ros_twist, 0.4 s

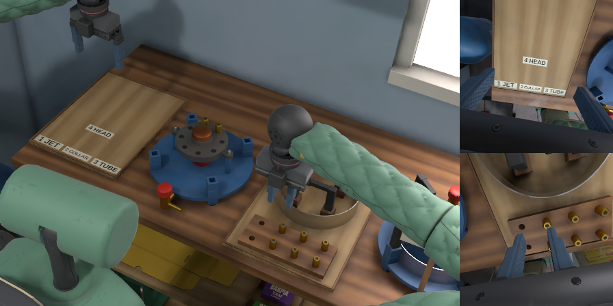R 504 -205 107, 1 0 -100, 0 -100 0, 30. L 605 328 223, 0 0 -100, -5 -100 0, 110. Camera -454 -546 1188, 65 32 -69, 47 -88 4

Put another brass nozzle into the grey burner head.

right_twist: {linear: {x: -0.022, y: -0.034, z: -0.062}, angular: {x: 0.00, y: 0.00, z: 0.00}}
right_gripper: {position: 0.030}
left_twist: {linear: {x: 0.001, y: -0.001, z: -0.001}, angular: {x: 0.00, y: 0.00, z: 0.00}}
left_gripper: {position: 0.110}
